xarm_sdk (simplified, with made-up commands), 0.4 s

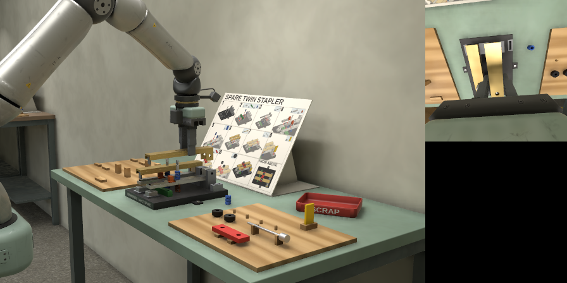R 601 86 133, 0 0 -100, 0 -100 0, 29. Base. Camera -118 -1070 373, 56 81 -16, 82 -57 0
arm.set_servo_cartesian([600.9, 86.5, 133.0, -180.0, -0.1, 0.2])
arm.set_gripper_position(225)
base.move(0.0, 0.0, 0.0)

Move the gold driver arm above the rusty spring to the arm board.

arm.set_servo_cartesian([606.7, 160.3, 137.0, -180.0, 0.0, -0.1])
arm.set_gripper_position(147)
